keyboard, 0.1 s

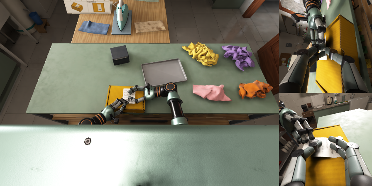R -53 678 291, -96 27 1, 5 13 99, 17, tips 0 -17 145, 12 16 146, -12 19 147. L -83 673 236, 69 35 64, -1 88 -47, 0, tips 0 7 145, 12 -7 146, -12 -6 146. Base. Head 0 66. Camera 1627, 0 91 41, 100 0 0

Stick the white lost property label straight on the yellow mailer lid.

R> z5 middle 0 -1 0 L> w1
